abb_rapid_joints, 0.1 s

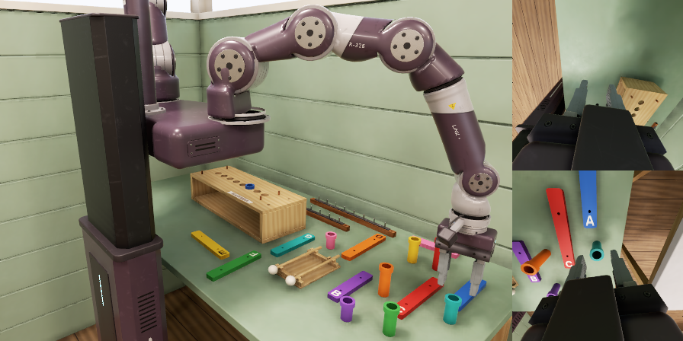R joints 56 69 16 69 1 25 -68, 315 -570 852, 1 0 -100, 19 -98 0, 47. L joints 72 14 35 120 0 10 14, 141 443 1016, 0 0 -100, 100 -6 0, 37. Torso joints 847. Base. Camera -430 -825 1298, 62 73 -30, 76 -65 0
T_ROB_R: MoveAbsJ [56.4,68.9,16.4,69.3,0.8,24.9,-67.8], vmax, fine, tool0;
T_ROB_R: g_MoveTo 47.2;
T_ROB_L: MoveAbsJ [72.4,14.5,35.4,119.5,-0.5,10.5,14.4], vmax, fine, tool0;
T_ROB_L: g_MoveTo 37.4;
Set_torso [846.8];
Set_base [0.0,0.0,0.0];

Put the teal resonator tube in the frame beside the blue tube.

T_ROB_R: MoveAbsJ [56.7,69.9,16.5,68.7,0.8,24.5,-68.1], vmax, fine, tool0;
T_ROB_L: MoveAbsJ [72.4,14.5,35.5,119.5,-0.6,10.5,14.5], vmax, fine, tool0;
Set_base [-0.1,0.0,0.0];
